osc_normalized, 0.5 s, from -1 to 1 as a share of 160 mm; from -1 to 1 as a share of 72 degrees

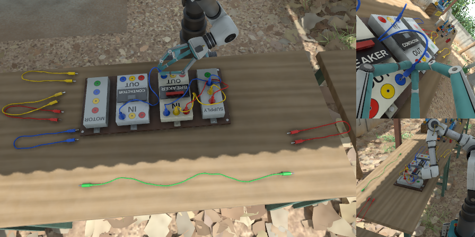R 459 -192 89, 26 -89 -36, -92 -35 19, 6, tips 0 -15 198, 5 3 198, -7 3 197. Base. Camera 1069 -156 876, -44 2 -90, 8 100 -2

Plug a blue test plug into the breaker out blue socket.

[-0.027, 0.080, -0.007, 0.000, 0.000, 0.000, 1.00, 0.000, 0.000, 0.000, 0.000, 0.000, 0.000, 0.000, 0.000, 0.000, 0.000, 0.000, 0.000]
